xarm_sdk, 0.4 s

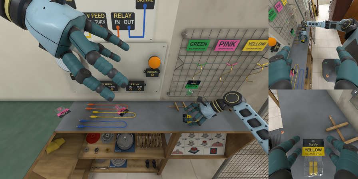R 527 -318 26, 21 60 -77, 94 -33 0, 66, tips 19 -41 131, 19 41 131, -19 41 131, -19 -41 131. L 333 33 429, 8 -77 -63, -100 -2 -9, 112, tips 19 66 131, 19 -66 131, -19 -66 131, -19 66 131. Base. Head 0 37. Camera 140 -1 516, 80 0 -61, 0 -100 0
right.set_servo_cartesian([527.1, -317.6, 25.7, 179.9, -39.6, 70.7])
right.set_gripper_position(502)
right.move_thumb(18.8, -40.9, 130.8)
right.move_index(18.6, 41.2, 130.8)
right.move_middle(-18.6, 41.4, 131.1)
right.move_ring(-18.6, -40.8, 131.0)
left.set_servo_cartesian([333.1, 32.9, 428.7, -171.7, -50.5, -95.1])
left.set_gripper_position(850)
left.move_thumb(18.6, 66.1, 131.0)
left.move_index(18.6, -66.2, 131.0)
left.move_middle(-18.6, -66.2, 131.0)
left.move_ring(-18.6, 66.2, 131.0)
base.move(0.0, 0.0, 0.0)
head.move(0.0, 37.2)

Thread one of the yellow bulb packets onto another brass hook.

right.set_servo_cartesian([527.3, -317.6, 24.6, 179.8, -39.5, 70.8])
right.set_gripper_position(316)
right.move_thumb(18.8, -28.4, 130.9)
right.move_index(18.6, 30.2, 130.9)
right.move_middle(-18.6, 29.5, 131.1)
right.move_ring(-18.6, -28.8, 131.0)
left.set_servo_cartesian([333.5, 32.9, 428.5, -171.7, -50.5, -95.1])
base.move(-0.1, -0.1, 0.0)
